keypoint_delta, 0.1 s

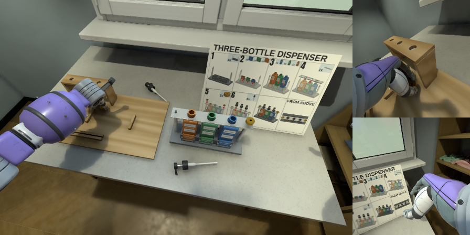R 465 330 237, -42 78 47, 74 0 68, 31, tips 15 15 124, 15 78 125, 6 43 74, -10 40 66. L -321 547 454, 12 98 18, 84 0 -54, 16, tips 15 -30 124, 23 -60 125, 6 -62 125, -10 -41 62. Base. Head 3 54. Camera 573, 0 81 58, 100 0 0

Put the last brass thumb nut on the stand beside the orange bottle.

R500500500503500503497500497m500500500r500500500 L507496495487500509512500492t502481494i499509497m500510496r500500497 B500500500 E500499
